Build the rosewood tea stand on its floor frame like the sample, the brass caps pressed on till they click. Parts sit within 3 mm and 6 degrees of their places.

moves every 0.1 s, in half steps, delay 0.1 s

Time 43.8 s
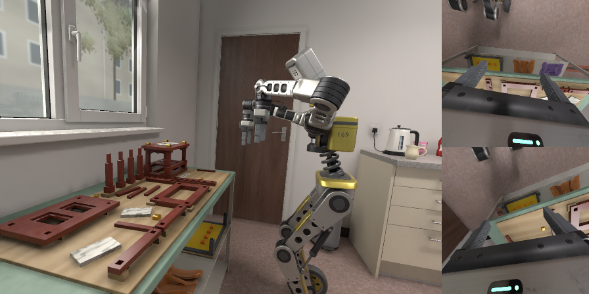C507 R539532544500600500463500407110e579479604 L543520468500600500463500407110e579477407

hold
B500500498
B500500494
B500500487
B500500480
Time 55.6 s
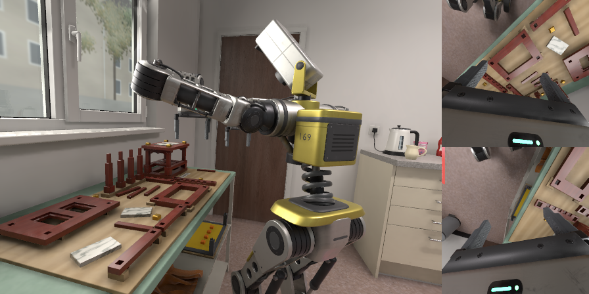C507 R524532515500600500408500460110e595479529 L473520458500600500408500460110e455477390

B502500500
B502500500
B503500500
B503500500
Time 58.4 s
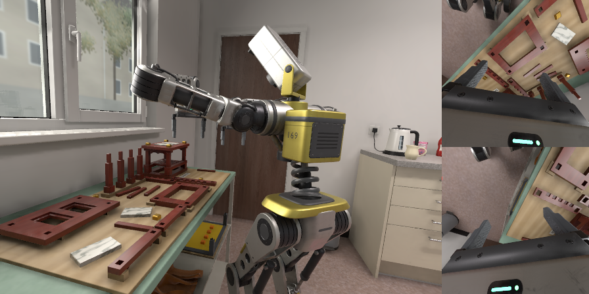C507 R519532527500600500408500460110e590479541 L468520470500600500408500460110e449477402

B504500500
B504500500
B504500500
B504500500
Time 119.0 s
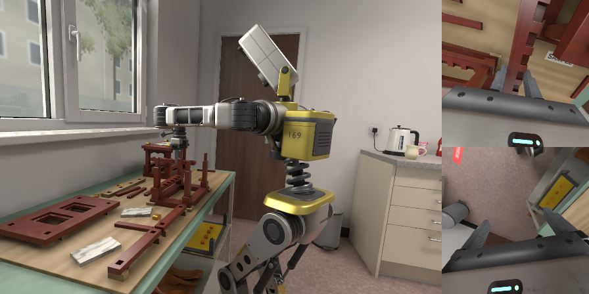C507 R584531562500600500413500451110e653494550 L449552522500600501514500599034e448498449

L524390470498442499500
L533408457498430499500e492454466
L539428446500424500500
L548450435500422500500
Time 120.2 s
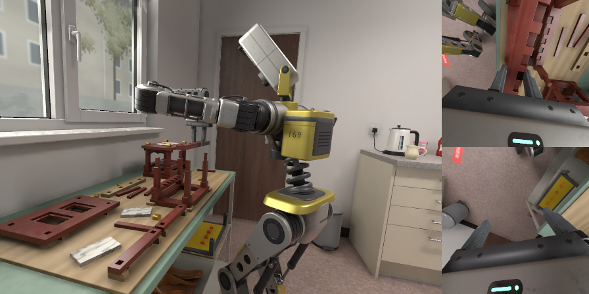C507 R584531562500600500413500451110e653493550 L479531481499600501405499532034e444487419

L512536482
L506522494500496500500
L503510499
hold
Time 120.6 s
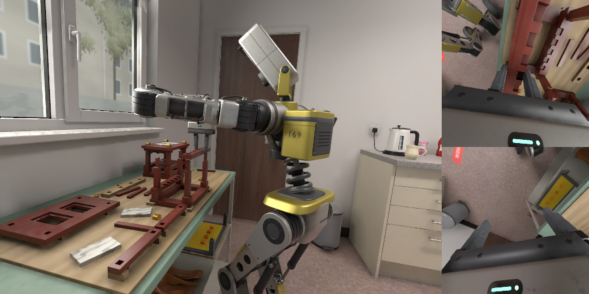C507 R584531562500600500413500451110e653493550 L481537477500600500403500525034e444490416

hold
L498512499
L498526499
L498538499
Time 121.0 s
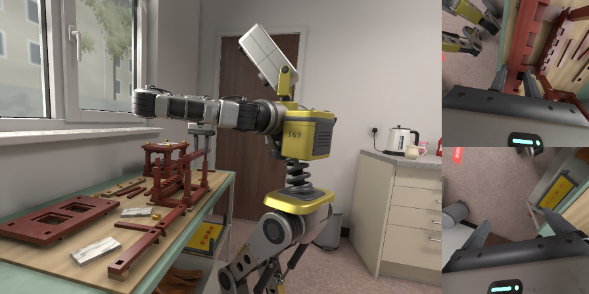C507 R584531562500600500413500451110e653493550 L481539477500600500403500525034e444490415

L500542500
L500536500
L500526500
L500518500
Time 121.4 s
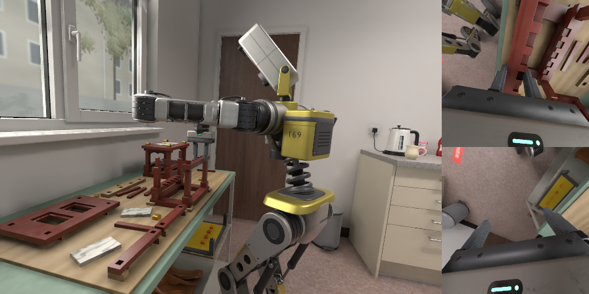C507 R584531562500600500413500451110e653493550 L481547477500600500403500525034e444494415

L500516500
L500528500
L500542500
L500554500e501518503
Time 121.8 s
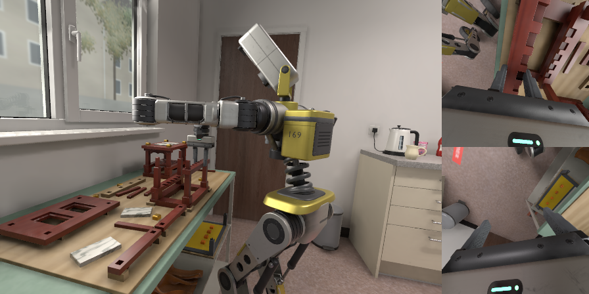C507 R584531562500600500413500451110e653493550 L481552477500600500403500525034e444496415

L500564500e502520505
L500566500e501526503
L500564500e502524508
L500552500
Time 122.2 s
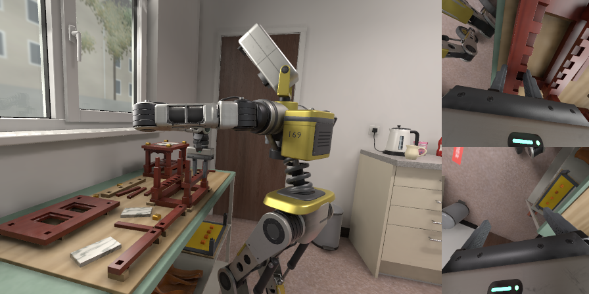C507 R584531562500600500413500451110e653493550 L481566477500600500403500525034e444501416

L500538500
L500524500
L500512500
hold
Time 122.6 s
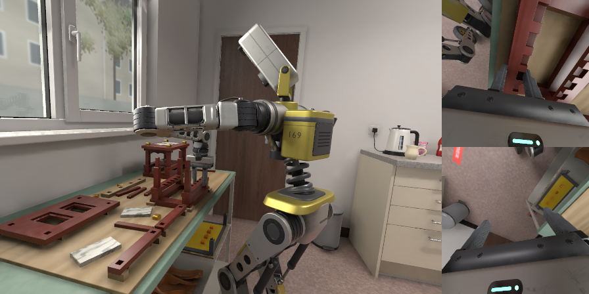C507 R584531562500600500413500451110e653494550 L481573477500600500403500525034e444505416

hold
L500502500500500500510
hold
hold
L500500500
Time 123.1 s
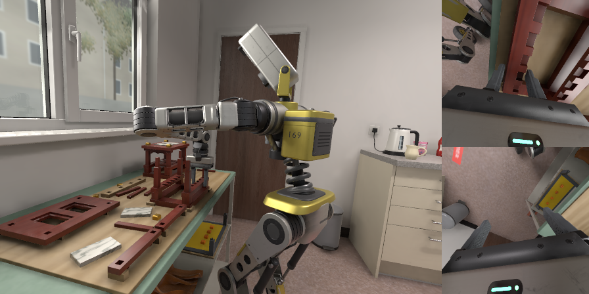C507 R584531562500600500413500451110e653494550 L481574477500600500403500525044e444505416

L498492499
L496478500
L484460500500502500500
L467446502
L443436507500502500500
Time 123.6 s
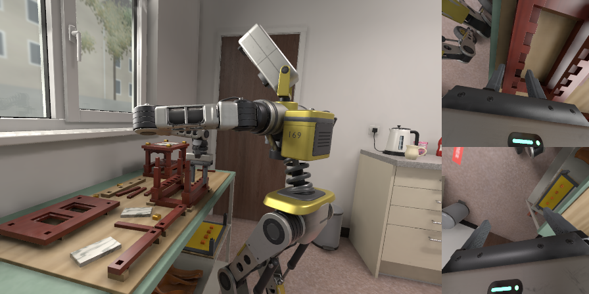C507 R584531562500600500413500451110e653494550 L480569477500600500403500525044e444503415

L423428514500504500500
L409426523500506500500
L405426534500506500500
L408428545499504502500
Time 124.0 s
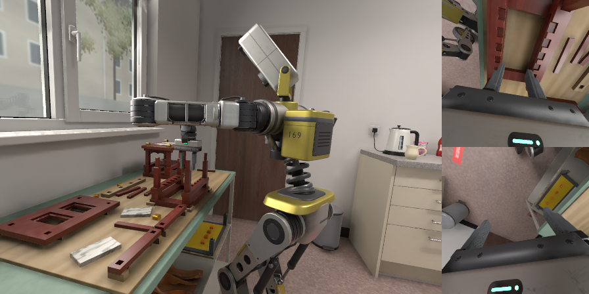C507 R584531562500600500413500451110e653494550 L464554480500600501404500528044e444497411

L413432557499506502500e495468550
L422436566
L431442574499504502500
L444454572499504502500
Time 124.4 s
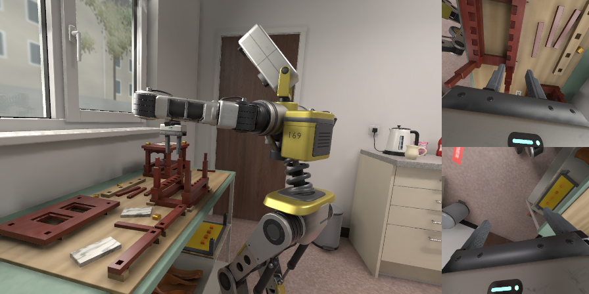C507 R584531562500600500413500451110e653494550 L446540492500600500405500532044e443491420

L457466565502504501500
L471478552502504501500
L481490538
L490498522
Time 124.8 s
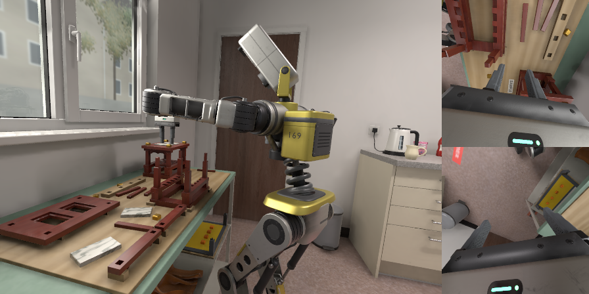C507 R584531562500600500413500451110e653494550 L437532506501600500406500535044e445488435

hold
L499502502
hold
hold
B500500505
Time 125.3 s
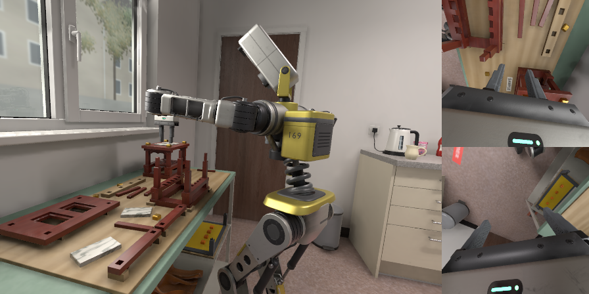C507 R584531562500600500413500451110e653494550 L435531509500600500406500535044e445488438

B500500519
L499500497 B500500537
L497500496 B500500550
R498500499 B500500553
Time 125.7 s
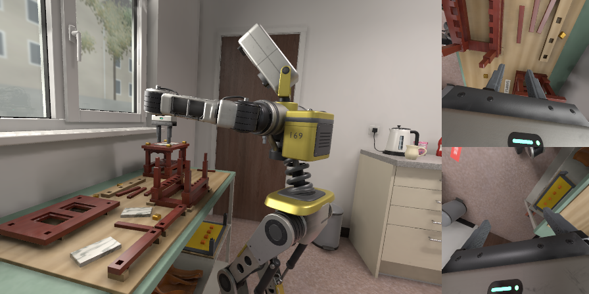C507 R578531562500600500415500447110e647494554 L433531501500600500405500530044e446488431

R498500499 B500500544
B500500526
R502500501
L503500504
